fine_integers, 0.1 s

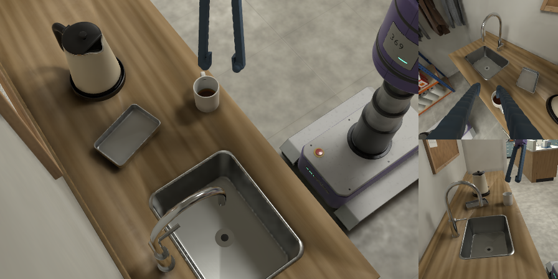R 643 -221 221, 31 46 -83, 68 -72 -14, 66. Camera 1102 457 1383, -23 -38 -90, -82 57 -3
64304,-22056,22136,-25437,-9553,-6806,6558

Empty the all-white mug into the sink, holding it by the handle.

63894,-27080,20609,-24095,-10716,-7842,6557
